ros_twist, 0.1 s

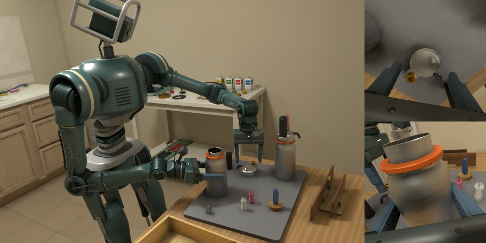R 462 9 103, 80 57 -16, 58 -82 0, 75. L 510 182 81, -1 -1 -100, -90 -44 2, 77. Base. Camera 909 -864 631, -52 79 -32, 85 53 -9

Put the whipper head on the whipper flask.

right_twist: {linear: {x: 0.000, y: 0.000, z: 0.000}, angular: {x: 0.00, y: 0.00, z: 0.00}}
right_gripper: {position: 0.066}
left_twist: {linear: {x: 0.000, y: 0.000, z: 0.000}, angular: {x: 0.00, y: 0.00, z: 0.00}}
left_gripper: {position: 0.082}
cmd_vel: {linear: {x: 0.000, y: 0.000}, angular: {z: 0.00}}
